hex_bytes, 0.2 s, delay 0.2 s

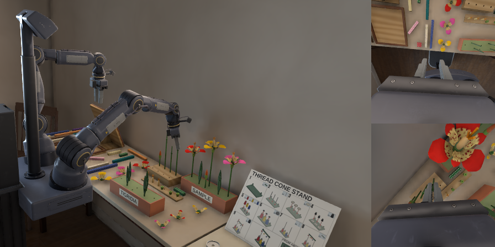R 14 705 1780, 24 97 2, 6 0 -100, 4. L -439 490 1840, -1 100 0, 69 0 -72, 32. Base. Camera 925, 2 30 95, 100 -8 0

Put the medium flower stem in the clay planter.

84580B6DA7FA7FC7F0FF9800800800800800800B5E800800800
